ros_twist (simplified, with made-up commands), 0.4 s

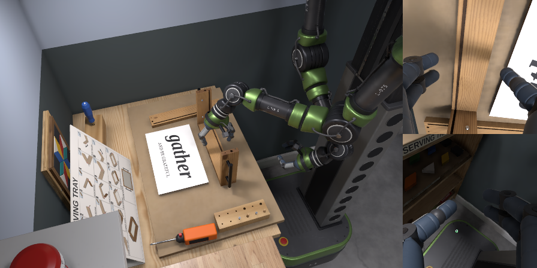R 195 2 871, 29 -79 -54, -74 -54 39, 32, tips 0 -25 145, 12 24 146, -12 24 147. L 447 -85 945, -2 -3 -100, 100 3 -2, 75, tips 0 47 145, 12 -46 147, -12 -46 147. Base. Camera 705 682 1951, -16 -62 -77, -96 28 -3

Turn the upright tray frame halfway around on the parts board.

right_twist: {linear: {x: 0.000, y: 0.000, z: 0.000}, angular: {x: 0.00, y: 0.00, z: 0.00}}
right_gripper: {position: 0.032}
right_thumb: {thumb_x: 0.000, thumb_y: 0.000, thumb_z: 0.000}
right_index: {index_x: 0.000, index_y: 0.000, index_z: 0.000}
right_middle: {middle_x: 0.000, middle_y: 0.000, middle_z: 0.000}
left_twist: {linear: {x: 0.004, y: 0.000, z: -0.005}, angular: {x: 0.02, y: -0.01, z: -0.02}}
left_gripper: {position: 0.076}
left_thumb: {thumb_x: 0.000, thumb_y: 0.000, thumb_z: 0.000}
left_index: {index_x: 0.000, index_y: 0.000, index_z: 0.000}
left_middle: {middle_x: 0.000, middle_y: 0.000, middle_z: 0.000}
cmd_vel: {linear: {x: 0.000, y: 0.000}, angular: {z: 0.000}}
